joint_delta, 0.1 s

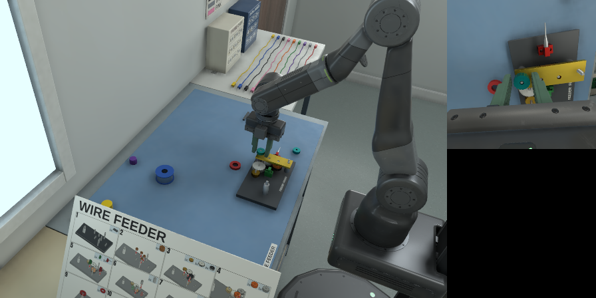R joints 1 28 103 0 48 93, 456 -68 922, 0 0 -100, -100 6 0, 32. Torso joints 440. Base. Camera 253 843 1688, 26 -72 -64, -92 -39 7

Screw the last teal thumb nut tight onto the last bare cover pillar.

R499490496500513502508 B500500500
